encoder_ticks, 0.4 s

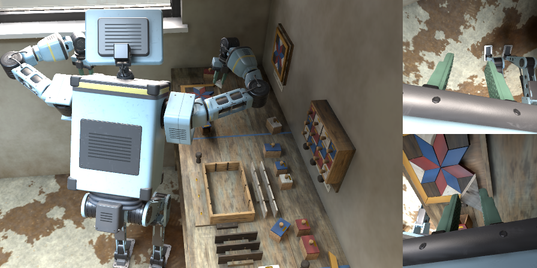R joints 132 65 -85 100 -71 100 22, 483 -350 130, -6 20 -98, 27 -94 -21, 30. L joints -34 112 80 122 105 -96 40, 415 319 113, -1 0 -100, -25 -97 1, 49. Torso joints 352. Base. Camera -1088 -492 1211, 73 10 -68, 16 -99 2
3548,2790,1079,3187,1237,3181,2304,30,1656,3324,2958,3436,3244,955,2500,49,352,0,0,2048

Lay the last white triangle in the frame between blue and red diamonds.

3463,2748,1065,3156,1205,3086,2290,22,1656,3323,2958,3436,3244,955,2500,49,352,0,0,2048
